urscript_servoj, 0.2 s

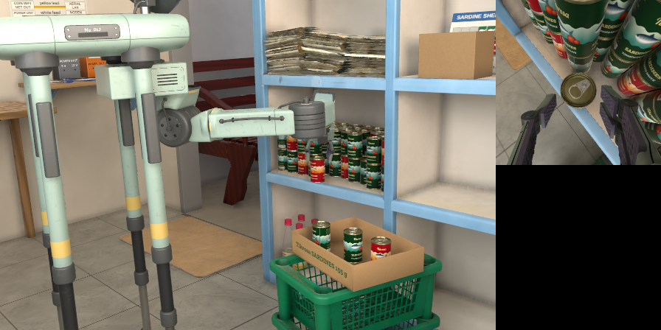R joints 47 92 -89 102 -81 60 -13, 781 157 569, 21 47 -86, 92 -39 0, 62. Torso joints 342. Base. Camera -229 -1435 984, 41 88 -23, 90 -43 -5
servoj([0.8136, 1.6070, -1.5517, 1.7860, -1.4201, 1.0497, -0.2234])
rq_move(122)
set_torso([0.342])
set_base([0.000, 0.000, 0.0000])

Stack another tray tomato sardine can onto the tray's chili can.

servoj([0.9413, 1.6327, -1.5272, 1.8798, -1.4041, 1.0624, -0.1864])
